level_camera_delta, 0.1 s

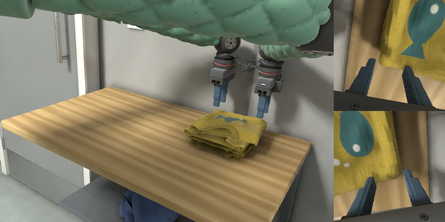R 331 365 946, 0 100 0, 52 0 85, 45. L 203 363 1028, 0 100 1, -53 0 -85, 45. Base. Camera 1283, 2 37 93, 100 -5 0

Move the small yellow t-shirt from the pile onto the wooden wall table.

R501479493500501500500 L494479500500501500500 B500500500
